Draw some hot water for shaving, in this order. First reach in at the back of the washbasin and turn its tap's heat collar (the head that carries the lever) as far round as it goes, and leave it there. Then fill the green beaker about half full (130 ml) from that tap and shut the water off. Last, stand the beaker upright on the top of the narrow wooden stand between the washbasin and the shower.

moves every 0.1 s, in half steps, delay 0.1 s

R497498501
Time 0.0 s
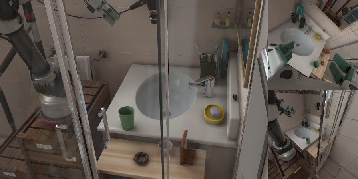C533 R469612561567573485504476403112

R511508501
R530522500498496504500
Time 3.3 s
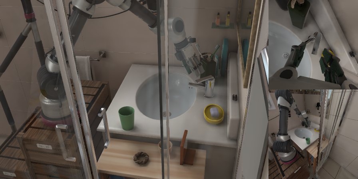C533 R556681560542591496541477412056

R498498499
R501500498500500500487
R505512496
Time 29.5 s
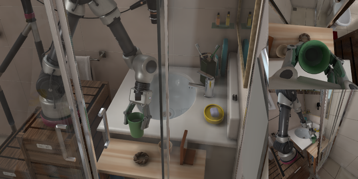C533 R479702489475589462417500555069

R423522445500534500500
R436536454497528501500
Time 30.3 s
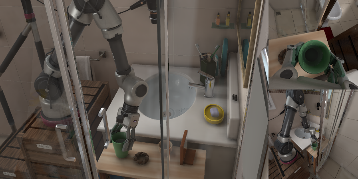C533 R466717479467589468429500571069

R499506502
hold
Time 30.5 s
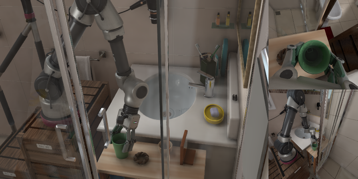C533 R466718479467589468430500571069

hold
hold
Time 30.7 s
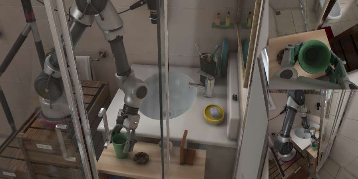C533 R466719479467589468430500571094

hold
hold
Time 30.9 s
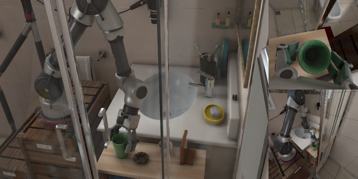C533 R466719479467589468430500571095

hold
R507474508
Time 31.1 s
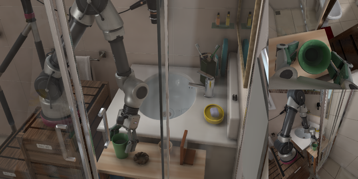C533 R466719479467589468430500571095

R516448518
R526422528
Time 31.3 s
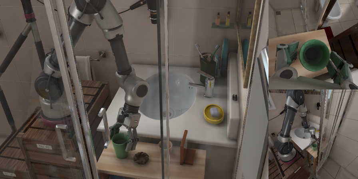C533 R468714481468589468429500571095

R532408533500500500517
R534404534
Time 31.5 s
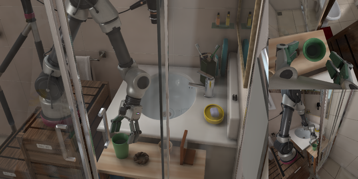C533 R471704484468589468429500571095

R530412532
R523434524
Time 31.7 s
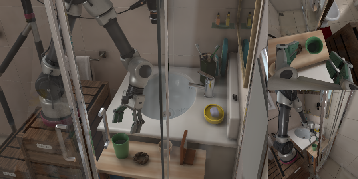C533 R475695487468589468429500571095

R514456517
R505478507
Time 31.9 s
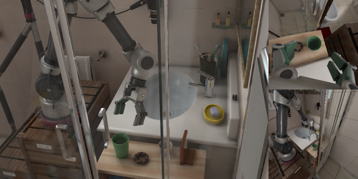C533 R477690489468589468429500571112

hold
hold
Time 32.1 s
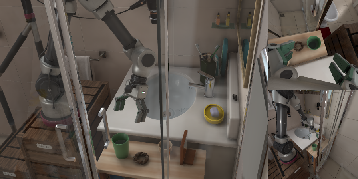C533 R477689489468589468429500571112

hold
hold
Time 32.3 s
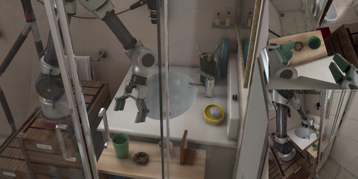C533 R477690489468589468429500571112

R499496502
hold
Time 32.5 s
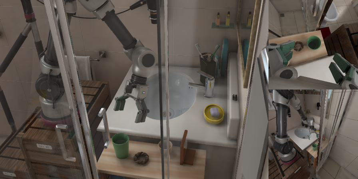C533 R477689489467589468429500571112

hold
hold
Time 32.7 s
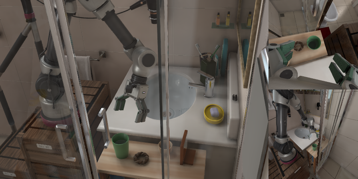C533 R477689489467589468429500571112

hold
hold
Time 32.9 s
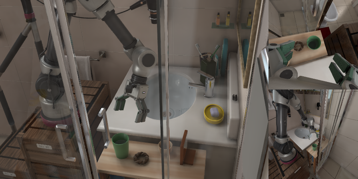C533 R477689489467589468429500571112

hold
hold
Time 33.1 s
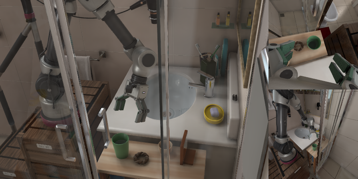C533 R477689489467589468429500571112

hold
hold
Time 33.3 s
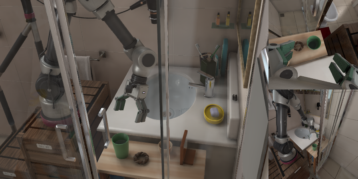C533 R477689489467589468429500571112

hold
hold
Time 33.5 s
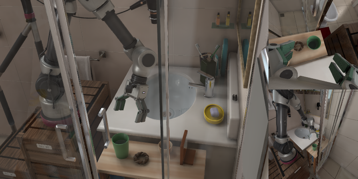C533 R477689489467589468429500571112

done
